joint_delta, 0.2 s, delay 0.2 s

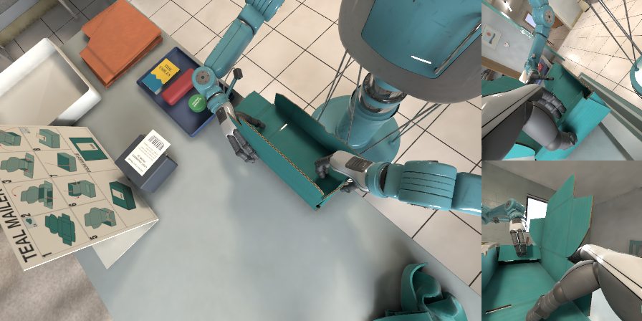R joints 30 25 -22 65 110 -67 -53, 485 -127 832, -22 75 -63, 68 58 45, 96, tips 31 -14 122, 21 106 124, 4 106 125. L joints 47 40 -59 110 67 -60 -40, 430 90 856, 23 0 -97, 2 100 0, 41, tips 15 -18 124, 21 -75 125, 4 -73 125. Torso joints 311. Base. Camera 621 91 1463, -10 -32 -94, -71 69 -15

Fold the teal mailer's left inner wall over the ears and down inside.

R494491507483505495459499t481495497i500494501m500500500 L492507504472539507471479t502481497i500511498m500507498 B500500500
